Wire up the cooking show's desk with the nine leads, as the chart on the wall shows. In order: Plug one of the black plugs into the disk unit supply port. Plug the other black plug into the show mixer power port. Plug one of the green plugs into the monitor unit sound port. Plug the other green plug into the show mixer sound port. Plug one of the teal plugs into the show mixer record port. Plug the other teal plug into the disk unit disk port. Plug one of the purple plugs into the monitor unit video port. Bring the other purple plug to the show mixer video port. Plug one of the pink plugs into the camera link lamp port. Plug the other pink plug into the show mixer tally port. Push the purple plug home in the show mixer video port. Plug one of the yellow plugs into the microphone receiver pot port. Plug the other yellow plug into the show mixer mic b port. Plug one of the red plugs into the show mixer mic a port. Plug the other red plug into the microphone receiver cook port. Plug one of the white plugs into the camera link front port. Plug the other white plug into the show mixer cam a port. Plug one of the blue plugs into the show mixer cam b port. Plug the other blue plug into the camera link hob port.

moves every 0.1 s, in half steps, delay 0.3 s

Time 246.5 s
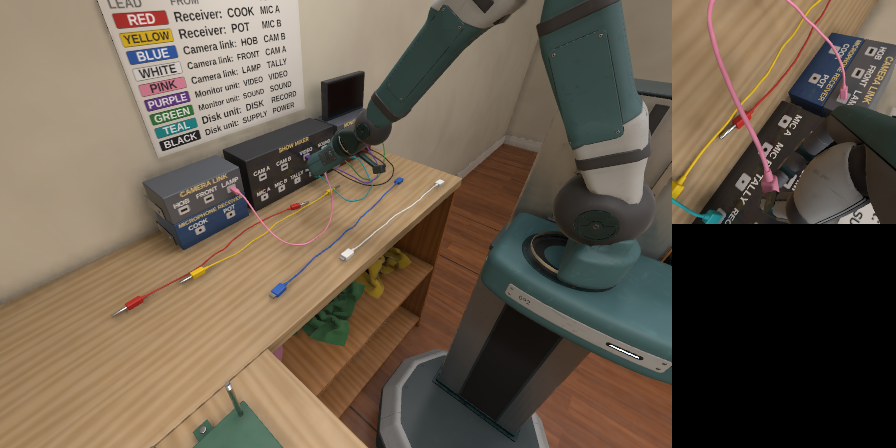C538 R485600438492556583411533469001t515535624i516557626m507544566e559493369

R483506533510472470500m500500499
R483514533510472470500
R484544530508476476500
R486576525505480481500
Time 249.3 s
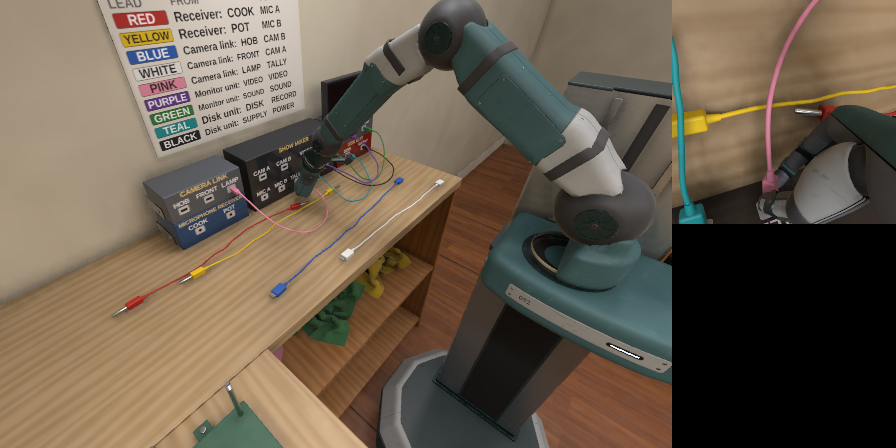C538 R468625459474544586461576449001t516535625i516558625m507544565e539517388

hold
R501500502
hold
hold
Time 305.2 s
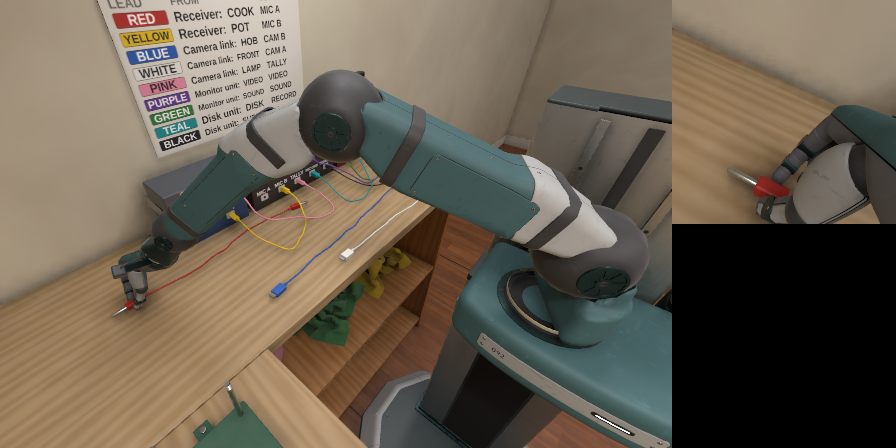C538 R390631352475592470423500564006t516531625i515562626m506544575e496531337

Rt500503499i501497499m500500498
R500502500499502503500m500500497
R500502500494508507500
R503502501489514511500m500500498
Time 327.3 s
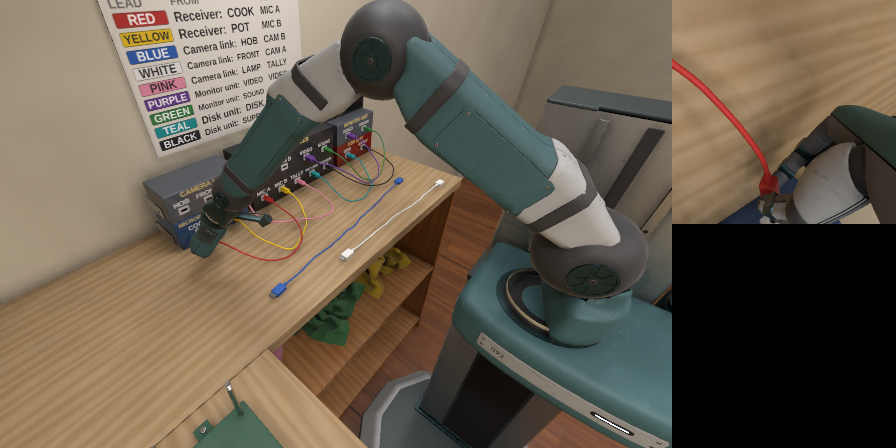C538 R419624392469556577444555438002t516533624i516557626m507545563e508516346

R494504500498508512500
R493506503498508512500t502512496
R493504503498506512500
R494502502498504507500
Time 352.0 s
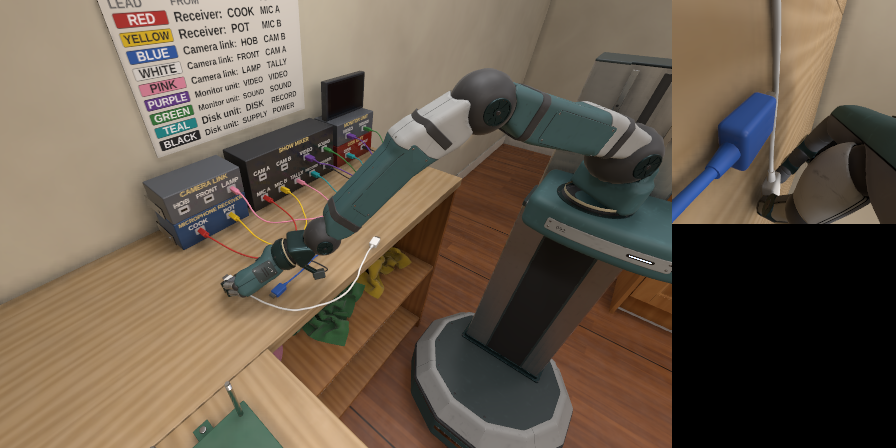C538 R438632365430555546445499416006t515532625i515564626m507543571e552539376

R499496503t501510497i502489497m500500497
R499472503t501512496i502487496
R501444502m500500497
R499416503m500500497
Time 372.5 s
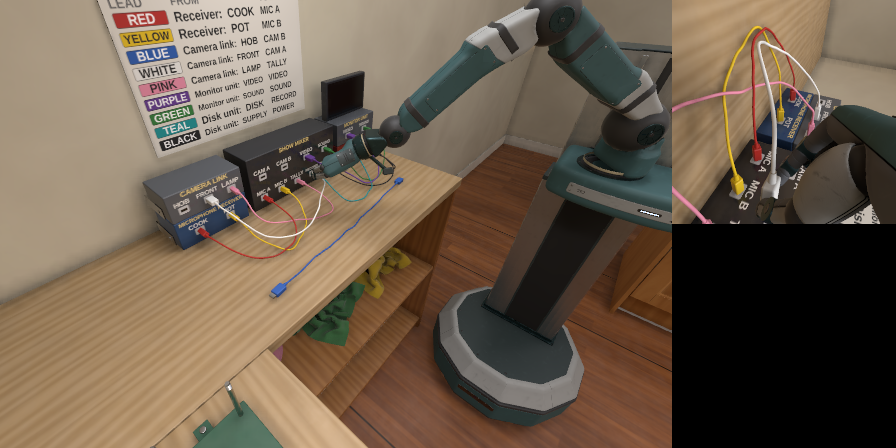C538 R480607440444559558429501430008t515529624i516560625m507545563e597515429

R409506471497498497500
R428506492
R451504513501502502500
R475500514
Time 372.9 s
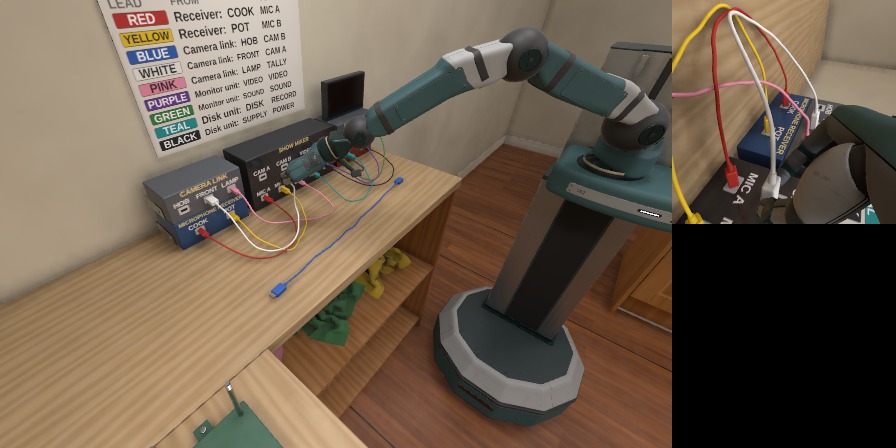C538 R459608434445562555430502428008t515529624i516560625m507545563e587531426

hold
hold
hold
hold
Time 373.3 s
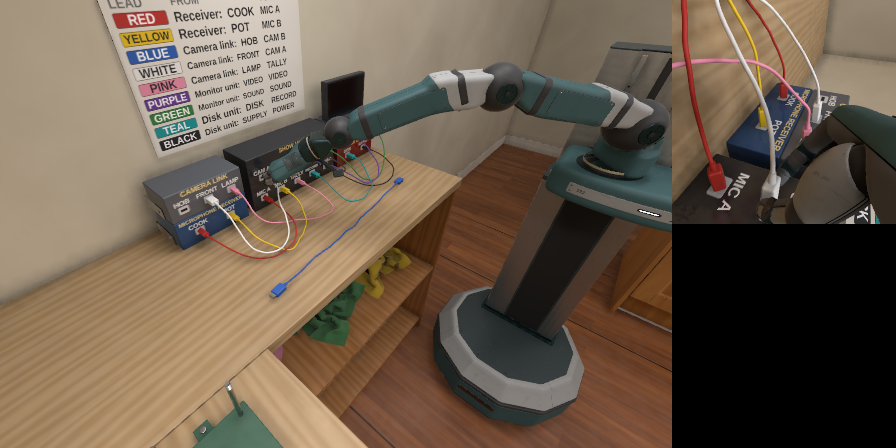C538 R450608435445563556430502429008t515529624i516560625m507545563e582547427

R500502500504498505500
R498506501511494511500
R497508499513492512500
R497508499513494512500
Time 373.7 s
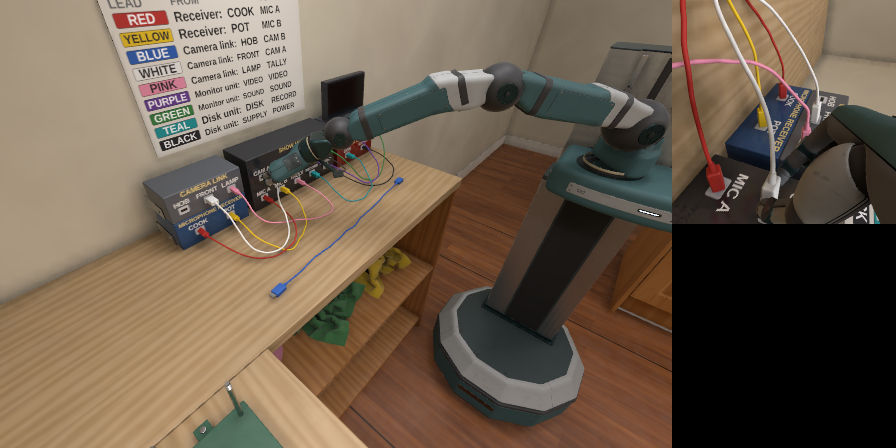C538 R450608435444562556430501429008t515529624i516560625m507545563e582547427

R497506499512494515500
R497506499511494513500t501511497
R498504501509496507500
R496502501
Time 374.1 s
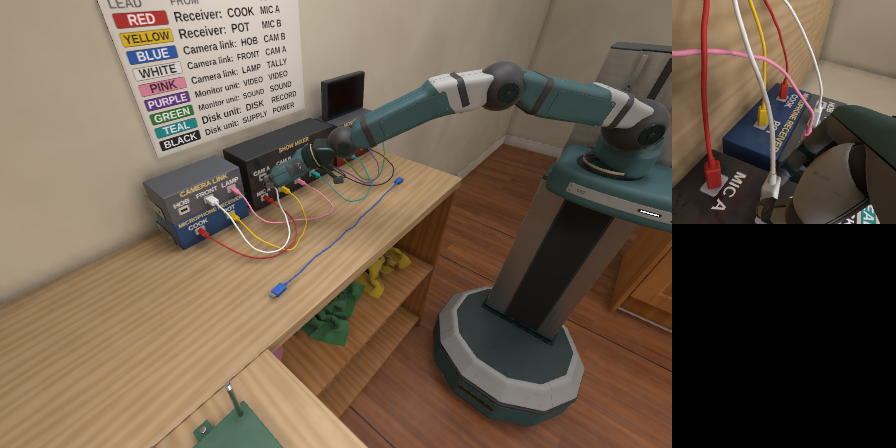C538 R449609435437551558434502425008t515529624i516560625m507545563e582546426

R497500503
R497500503
R495500504
R495500504501500502500
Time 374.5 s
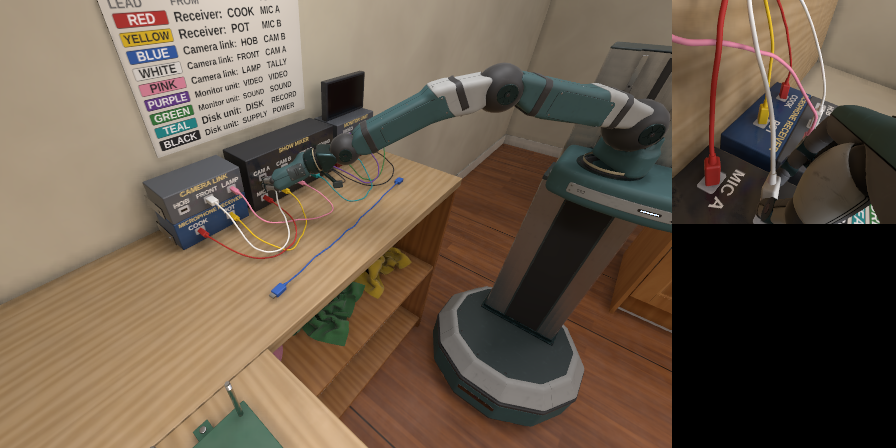C538 R448610435433545559435503424007t515530624i516560625m507545563e582547426

R498500505503500507500
R500498506505498513500
R500498506507498517500
R502500506508498516500
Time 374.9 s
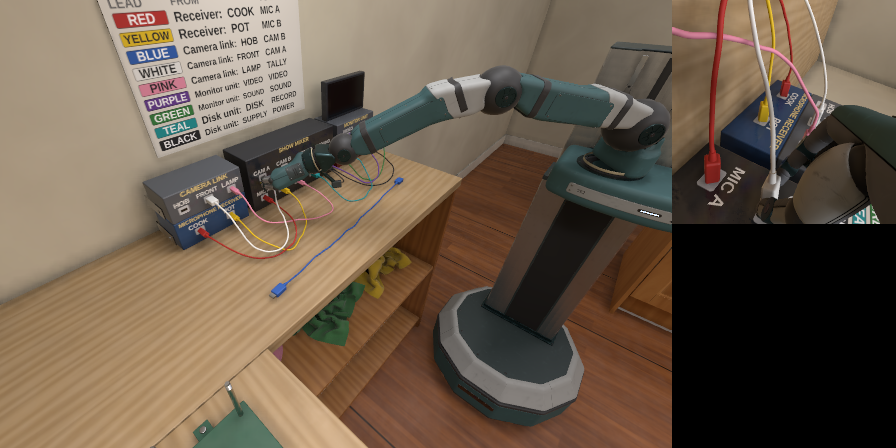C538 R447610436432544559435502424007t515530624i516560625m507545563e582548426

R502500506508498516500
R501498504508498514500
hold
R501500502501500504500
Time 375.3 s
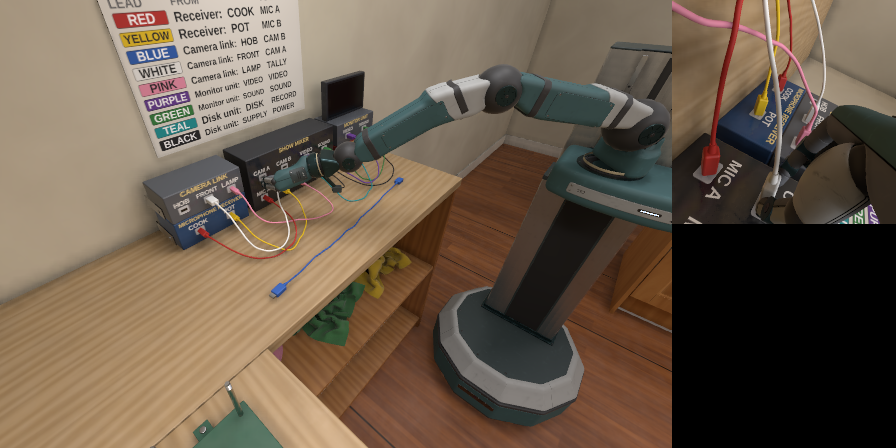C538 R448609437427533560436499423007t516530624i516560625m507545563e582548427

hold
hold
hold
hold
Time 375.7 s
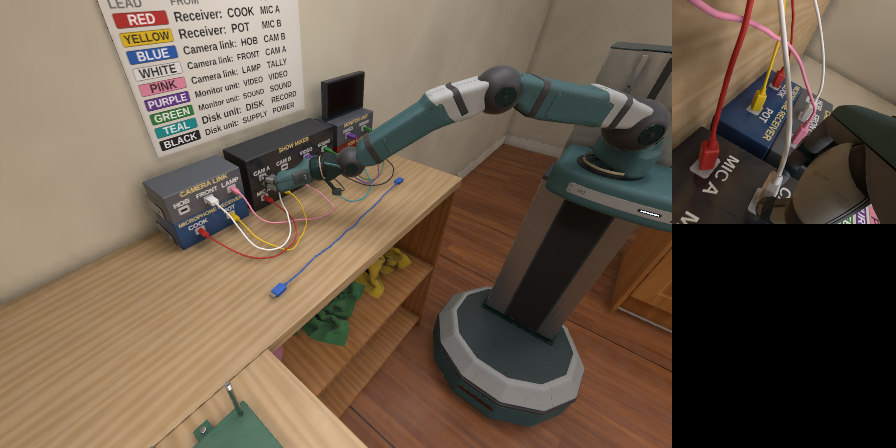C538 R448609437425528561436498423007t516530624i516560625m507545563e582548427

R495500504t500514496i502487496
R492498507t501524491i504478491m500500501
R491496510t502530487i505472487
R491494510500502500500
R491498510i505470486
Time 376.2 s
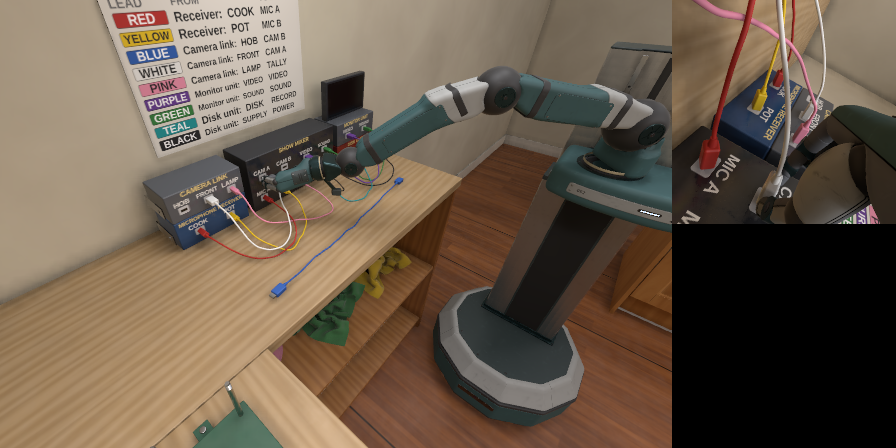C538 R448609437426528561436498423006t516531624i516560625m507545563e581549427

R490500513t502529488m500500499
R487502516
R485504517
R486504514t503528488i505469484
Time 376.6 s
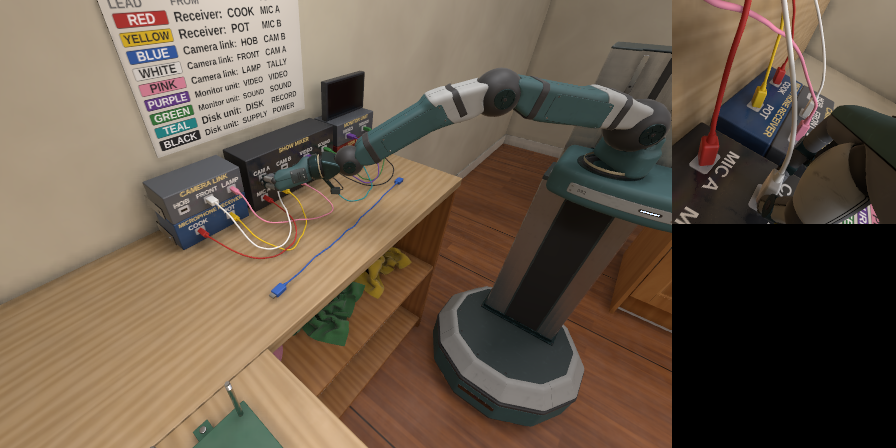C538 R447609438426528561436498423005t516532623i517560625m507545563e581550427

R488504509
R488502509
R490500508
R496500501
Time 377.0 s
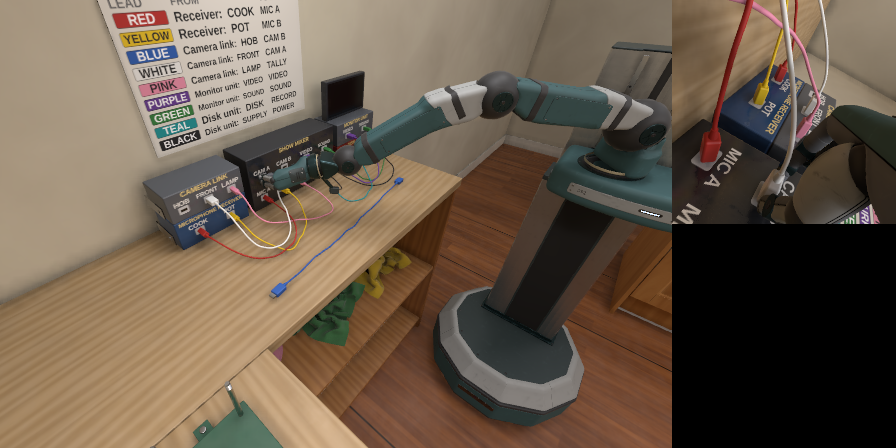C538 R446609439426528561436498423005t516532623i516560625m507545562e581551428

R504500499
R504502499
hold
R501500502500500500500
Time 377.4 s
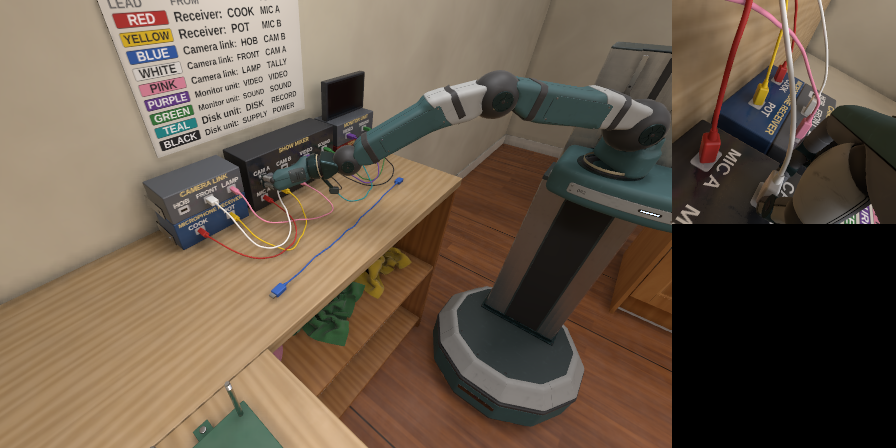C538 R446609439426528561436498423005t516531623i516559625m507545562e581551427

R502500499
R502500499t502523492i504477490
Rt501508498i501492498
Rt500499500i500501500
Rt500497500i500503500
Rt500496500i500504500
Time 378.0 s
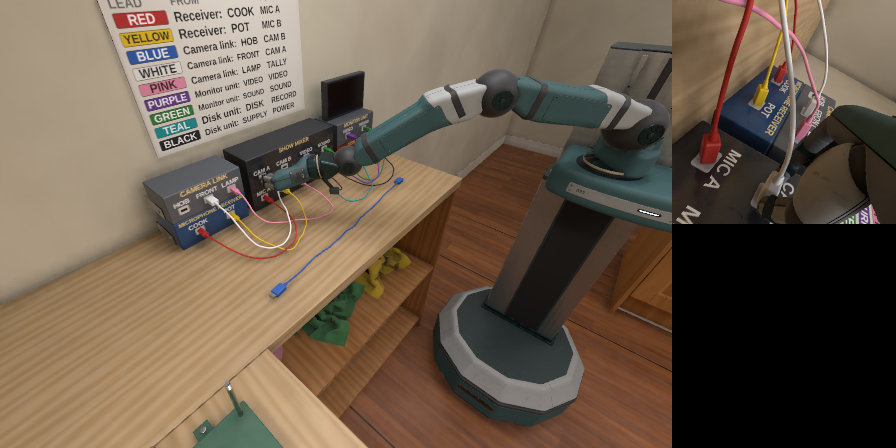C538 R446609438426528561436498423006t515531624i516559625m507545562e581550427

R501500502t500494500i500508500m500499505
Rt500496500m500499504
Rt500499501i499504500m500499507
R501498497m500500506
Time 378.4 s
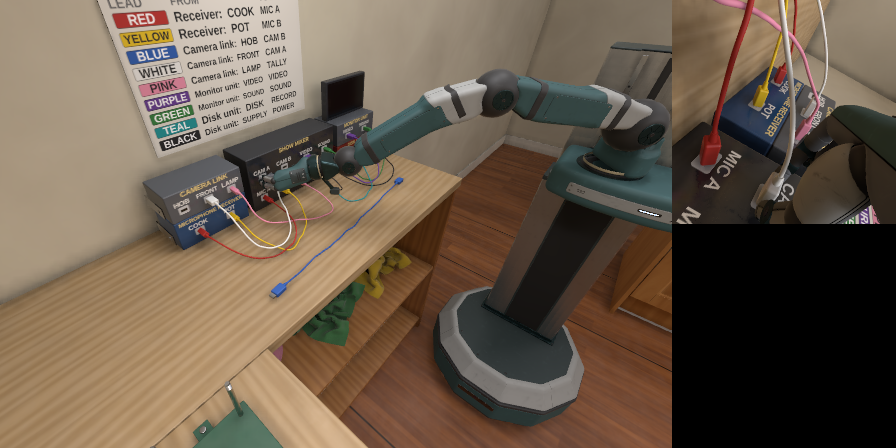C538 R447609438426528561436498423012t515527624i516564625m507545563e581550427

R518490485500498500500m500500506
R536482471500496500500m500500502
R555472455500494500500m500500502
R563466447500492500500
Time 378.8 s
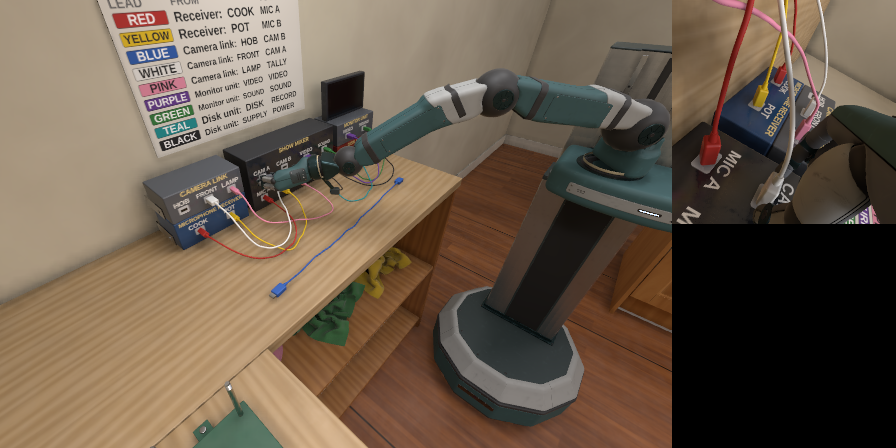C538 R447609438426528561436498423017t515524625i515569625m507543571e581550427

R554466457500494500500
R538470470500496500500
R518484486
R505494496
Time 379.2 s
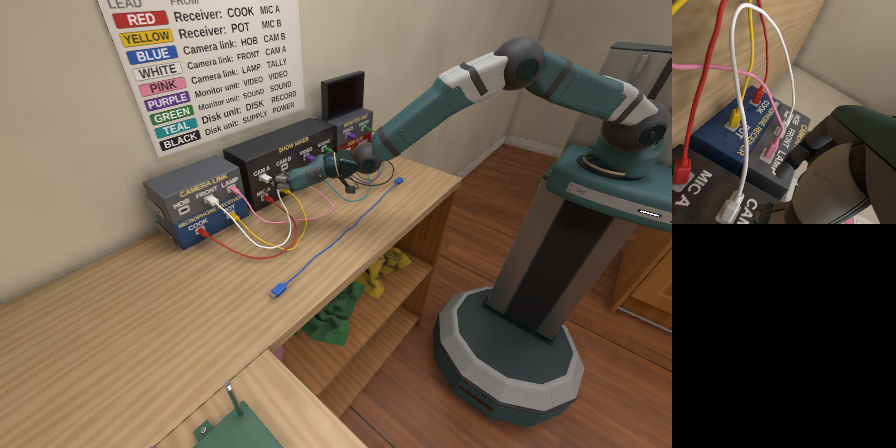C538 R459602428423527557440498420016t515525625i515569625m507543573e586535424

hold
hold
B499500500
B490500500
B475500500
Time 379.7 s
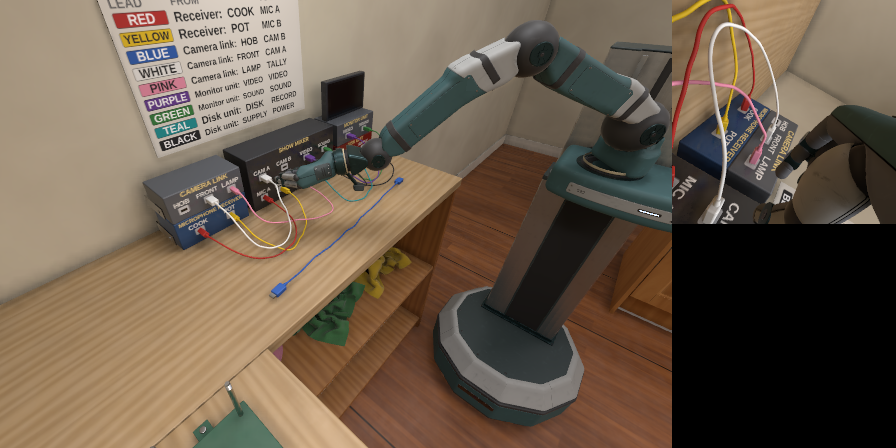C538 R462599425422527556441498419016t515525625i515569625m507543573e589528422

R504496505500500500500 B462500500
R504496505 B458500501
B463500501
B476500500
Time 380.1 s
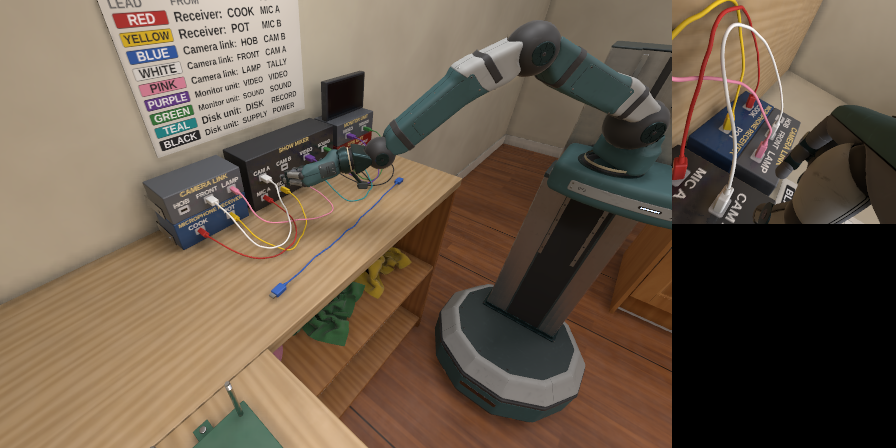C538 R466600430422527556441498419016t515525625i515569625m507543573e592528426

hold
hold
hold
hold
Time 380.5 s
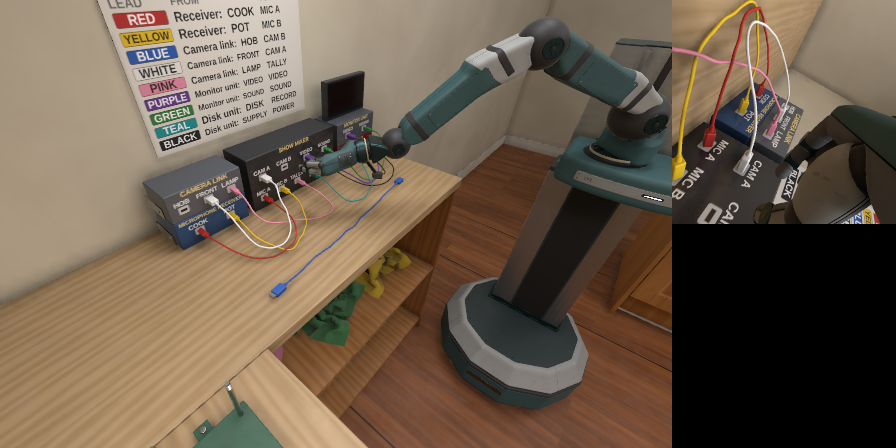C538 R476599441422527556441498419016t515525625i515569625m507543573e602528437

hold
hold
hold
hold
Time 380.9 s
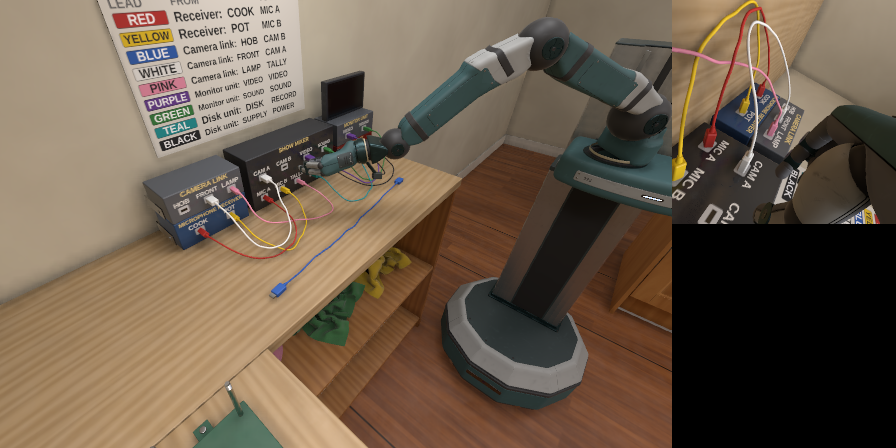C538 R475599440422527556441498419016t515525625i515569625m507543573e602528437

R527498513483506494500t500498500i500501500
R555498526464514486500
R580494539447522480500
R594498547437528475500
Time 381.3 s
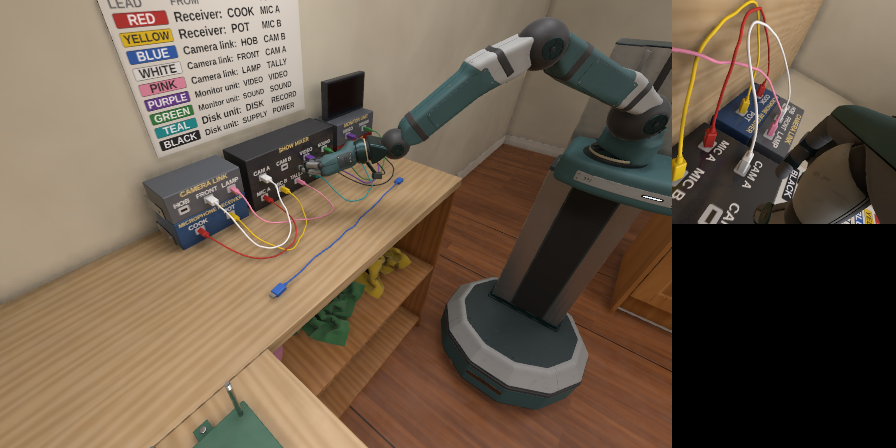C538 R476600440422529556441497420016t515525625i515569625m507543573e602528437

R600498551434534474500
R598500554434538474500
R599500556435542476500
R597502556438546479500
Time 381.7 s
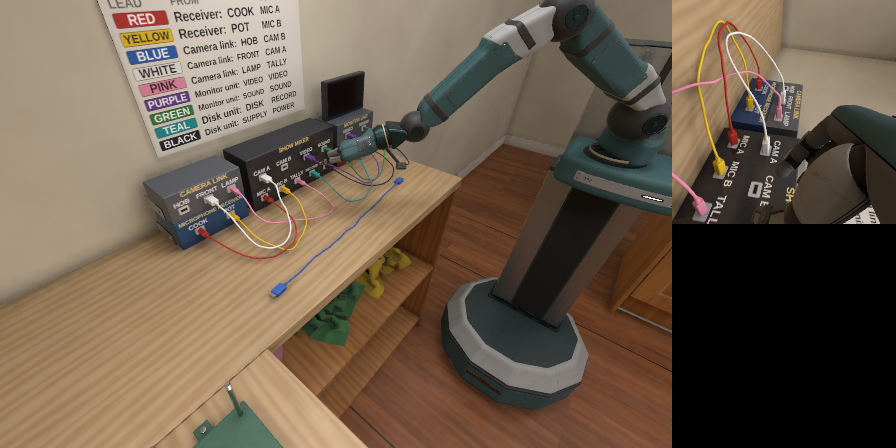C538 R494600448438561550426477437019t515523625i515570626m507543574e611515441

R597502556439548481500
R597502554441552480500
R597502554443554481500
R595506555445556485500
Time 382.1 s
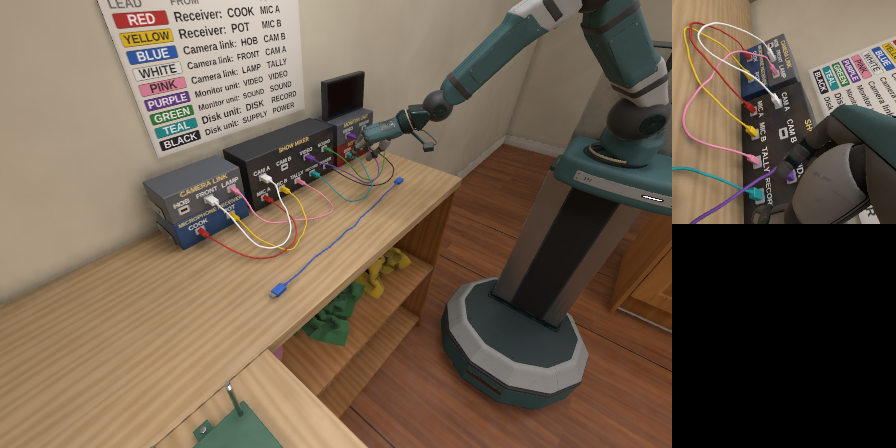C538 R516602459463588530408469476019t515523625i515570626m507543574e623502446

R595512555447560486500
R591524552450560487500
R578558545460552490500
R561588536471540492500
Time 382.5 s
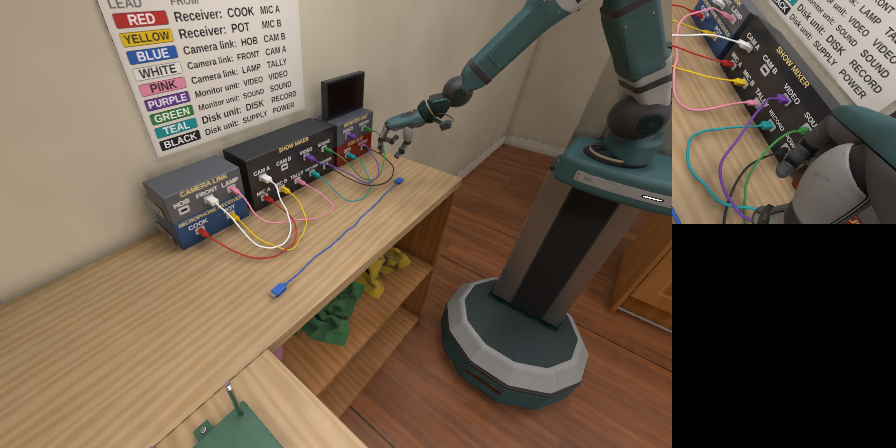C538 R537603468479598501406480526019t515523625i515570626m507543574e634495449

R540588525481526495500
R524566516490516497500
R514536508495508498500
R504512505
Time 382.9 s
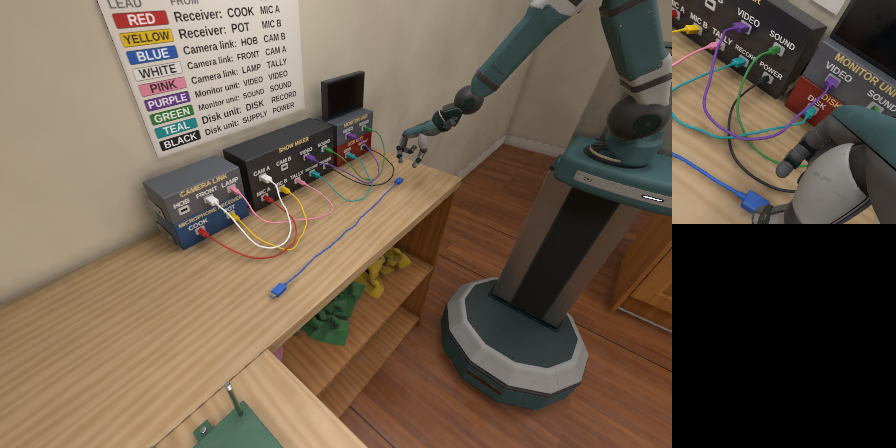C538 R552617475483597481420497560019t515523625i515570626m507543574e635494454

hold
R501500502
R498500501
R487504501
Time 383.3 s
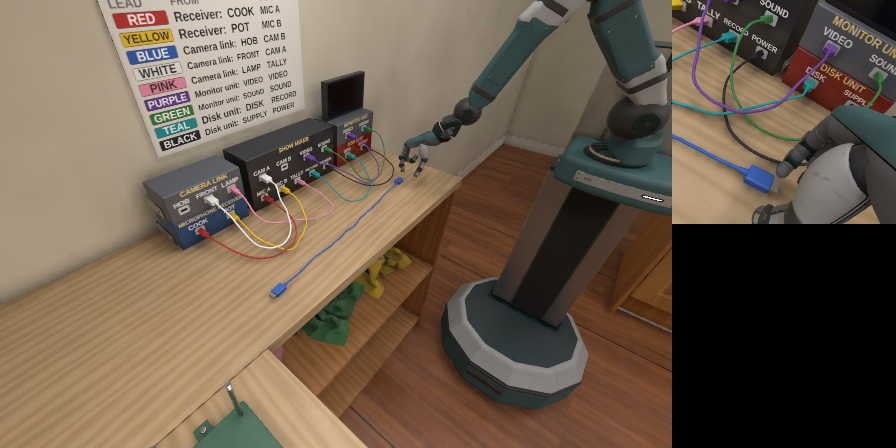C538 R554623476482596478423500564019t515523625i515570626m507543574e630498457

R475510503499502503500
R467522504
R467530502497502503500
R477532501
R492526501
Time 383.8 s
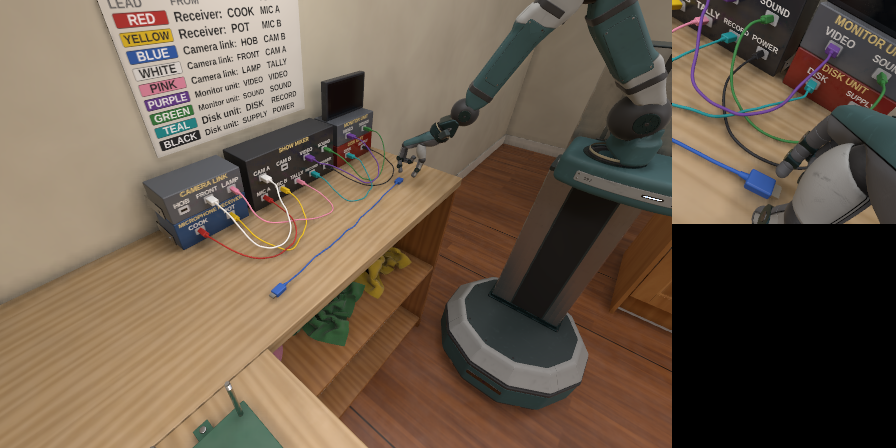C538 R551624477482596478423500564019t515523625i515570626m507543574e629500457

R500516500
R502506499500500500500t500507500i500494500
hold
Rt500507500i500494500
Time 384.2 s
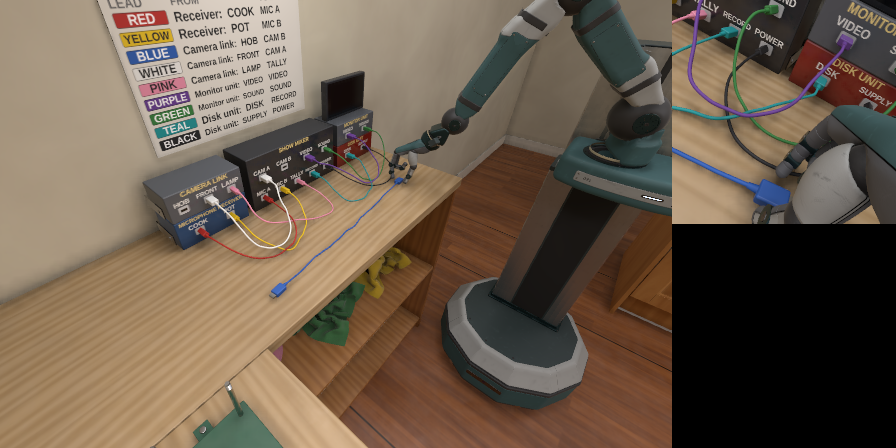C538 R546630477480595477424500565019t515523625i515570626m507543574e622505459

Rt500506500i501494500
Rt500506500i501494500
Rt500504499i500498499
Rt500504498i500497498
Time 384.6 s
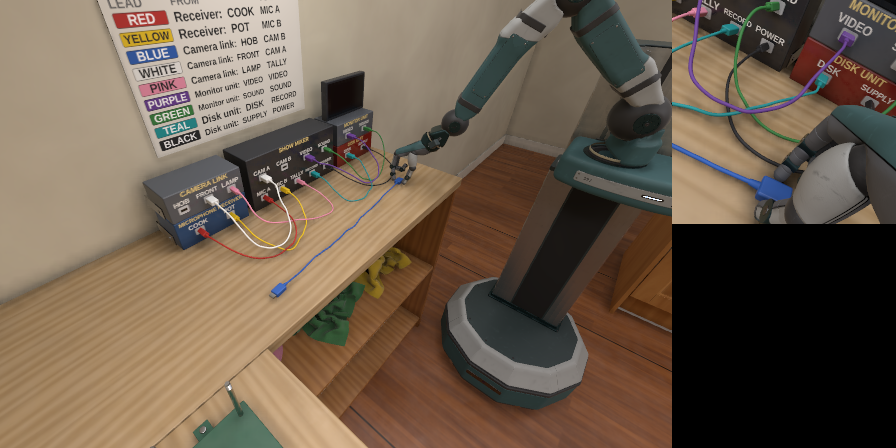C538 R546631477480595477424500565010t515528625i515565626m507543574e622505459

Rm500500498
R500500500502498499500
R498498501507490495500m500500497
R497498499515478490500
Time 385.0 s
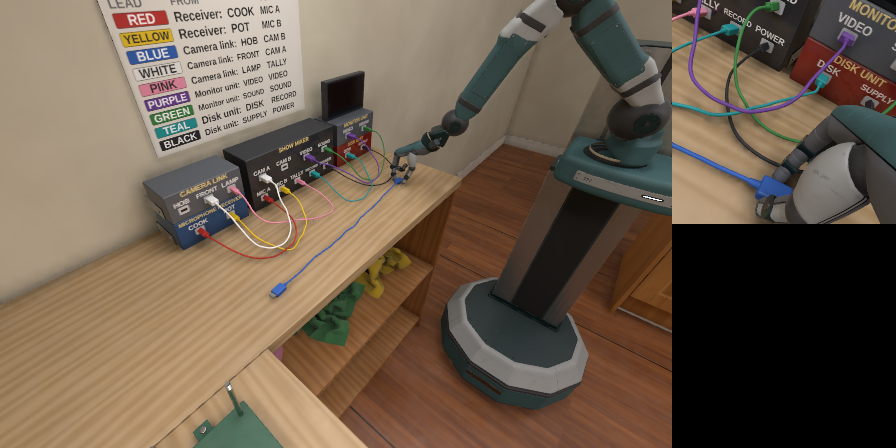C538 R546631477480595477424500565007t516531625i515563625m507543574e622505459

R495498498523466487500
R494498496526460485500
R496500495528456485500
R498500494530456488500
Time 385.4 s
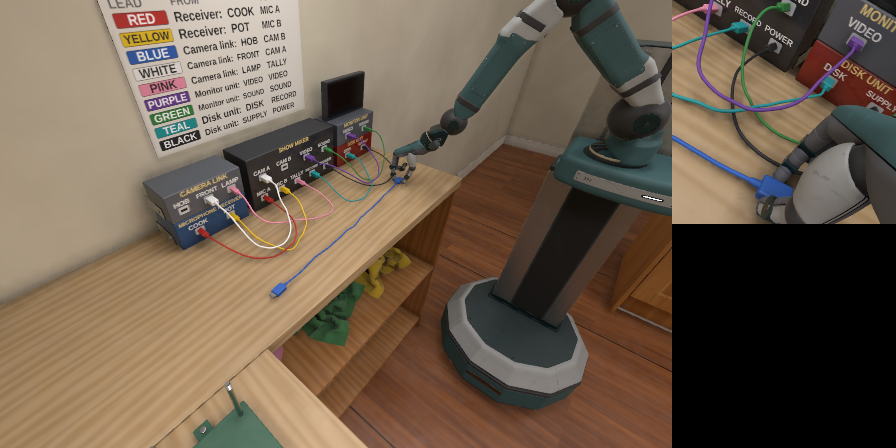C538 R546631477486597481419500559007t516531624i515563625m507544571e622505459

R500500494531456490500
R499500492532456494500
R499500492533456496500
R502500493533456498500
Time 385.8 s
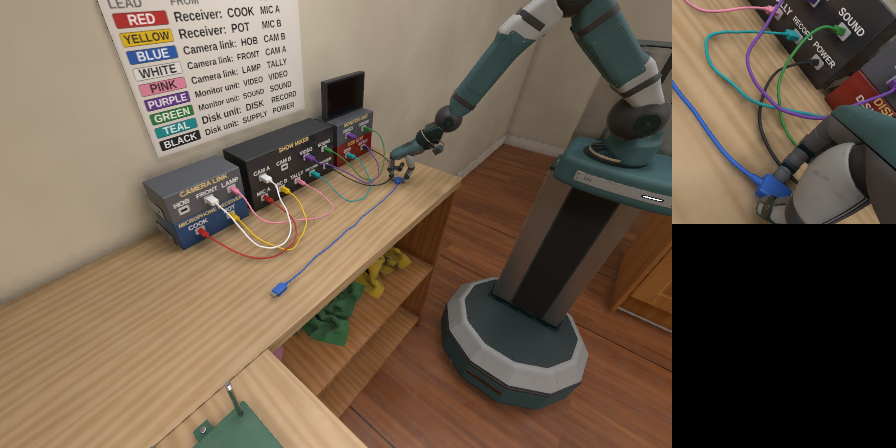C538 R546631477499600500405499530007t516531624i515563625m507543570e622505458

R503502492535458501500
R503502492536458505500
R504502494537460507500
R504504494539462511500
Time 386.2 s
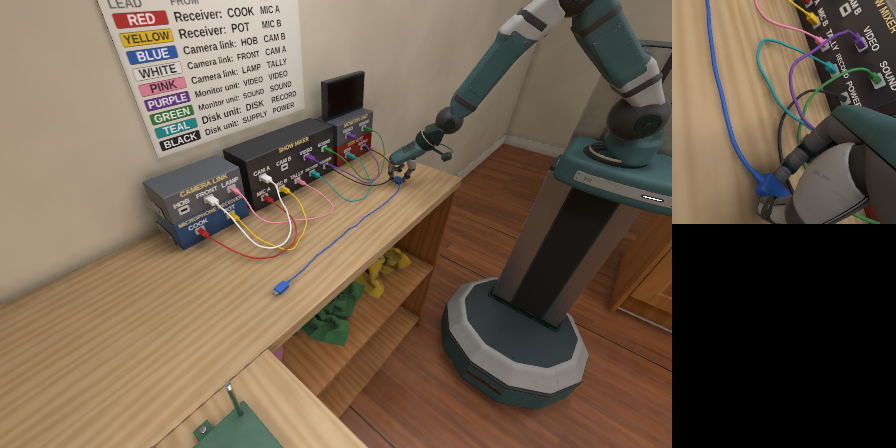C538 R546631477499597524400500497007t516531624i515563625m507543570e621505456

R506506493537464513500
R507506495539468517500
R507506495540470521500
R507506495541474523500
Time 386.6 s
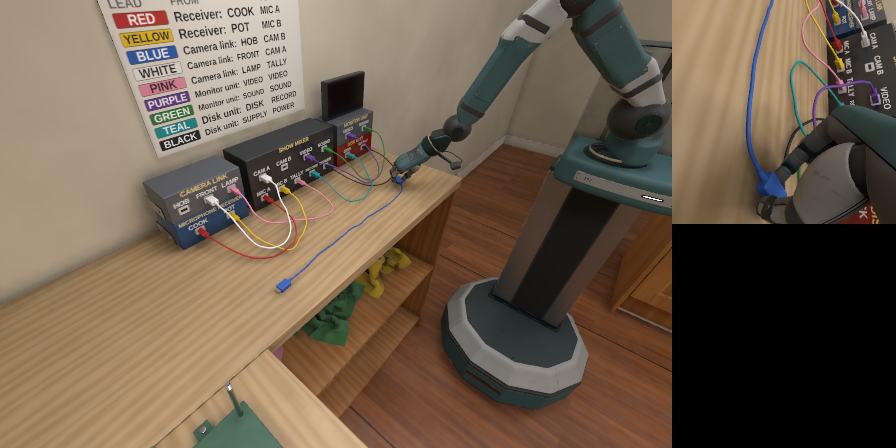C538 R546631476483587547406499467007t516531624i515563625m507543570e621506454

R506506498534480521500
R504506499526488516500
R502504499514494509500
hold
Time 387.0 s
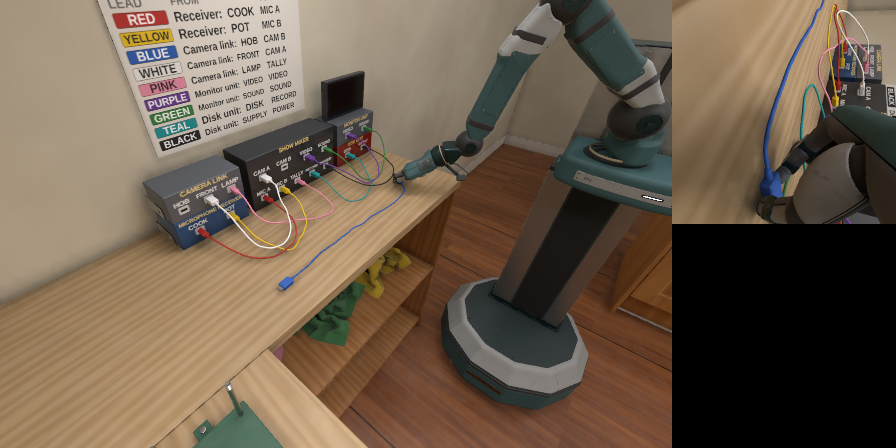C538 R547631476460566564415500447007t516531624i515563625m507543570e616510454

hold
hold
R498494501t500505499i501495499m500500499
R498474501i501494499m500500498
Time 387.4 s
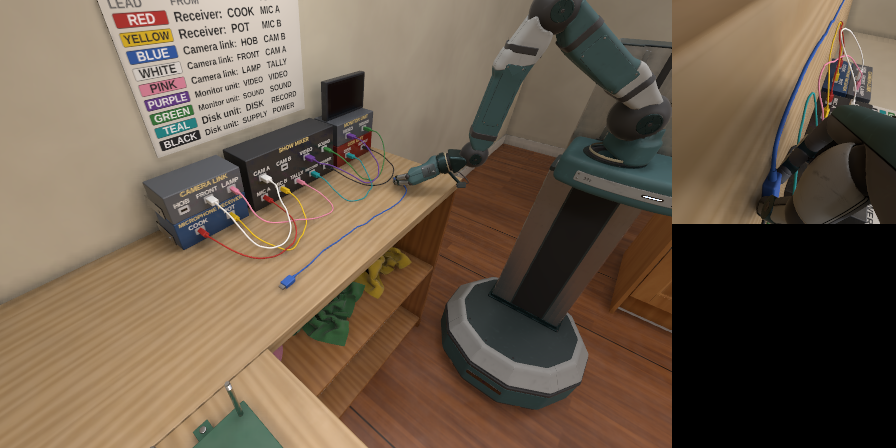C538 R547632476451554568419500442007t516531624i515563625m507543570e613514454

R497448499t500506499m500500497
R492422497500500500500
R484404493499498498500
R472402489499498498500m500501499
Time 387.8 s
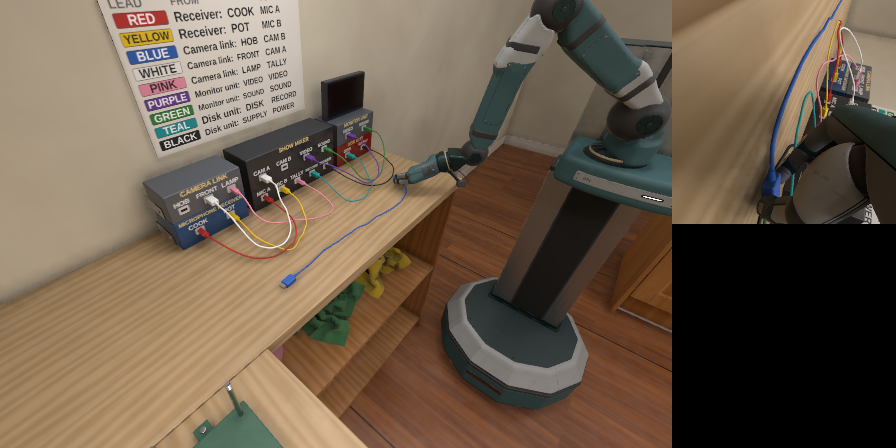C538 R547630476451554568419500442006t516531624i516562625m507544570e615512454

R457410485497496499500
R435436476497494499500
R415460469497492499500
R406482464497492497500
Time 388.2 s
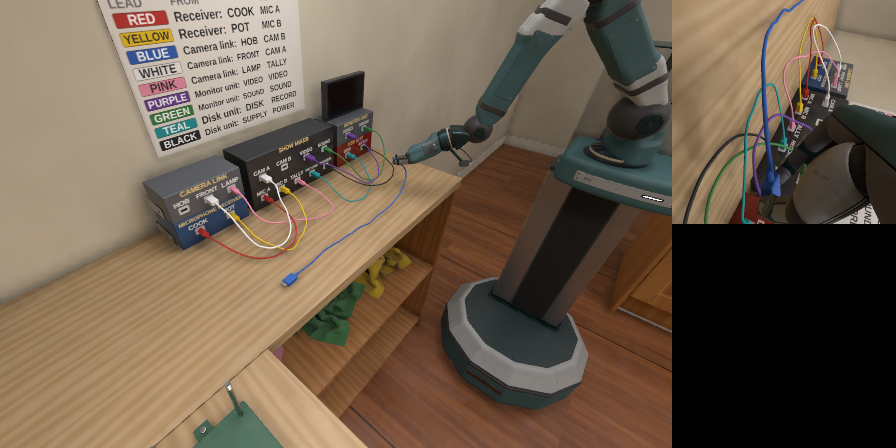C538 R543611474450555567420500441005t515532624i516562625m507544567e628499450

R403494461497492497500t501506498i501493498m500500499
R402498459497492499500t501507498i501492498m500500498
R401500457497492499500t501508498i501491498m500500497
R402500459497492499500t500510497i501491497
